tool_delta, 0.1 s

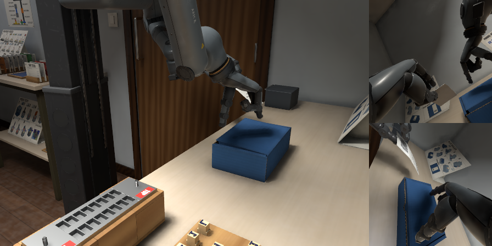R 152 256 735, 8 99 -7, 94 -6 33, 70, tips 17 -12 122, 29 105 124, 6 44 75, -13 40 67. L 152 189 924, 71 53 -46, -45 85 29, 11, tips 16 -26 123, 24 -54 125, 6 -53 125, -13 -54 121. Base. Camera 376, 0 34 94, 100 1 0

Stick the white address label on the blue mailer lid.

R496501504500500519501t500499500i500501500m500500500r500500500 L490494498500500500494t501493499i500502499m500500499r500503500 B500500500
